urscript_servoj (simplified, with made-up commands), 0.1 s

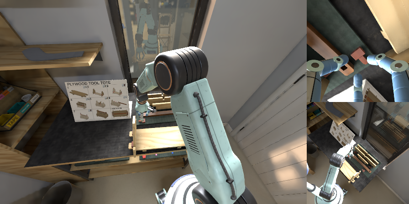R joints -8 33 100 1 41 -89, 502 81 74, 0 3 -100, -11 99 3, 41, tips 0 -29 146, 25 14 146, -25 15 147. Torso joints 302. Base. Camera 45 180 696, 65 -25 -72, -37 -93 0
servoj([-0.1409, 0.5743, 1.7373, 0.0259, 0.7195, -1.5582])
rq_move(181)
set_thumb([0.000, -0.029, 0.146])
set_index([0.025, 0.014, 0.146])
set_middle([-0.025, 0.015, 0.147])
set_torso([0.302])
set_base([0.000, 0.000, 0.0000])

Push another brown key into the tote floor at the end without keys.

servoj([-0.1403, 0.5936, 1.7375, 0.0269, 0.7005, -1.5594])
set_index([0.024, 0.014, 0.147])
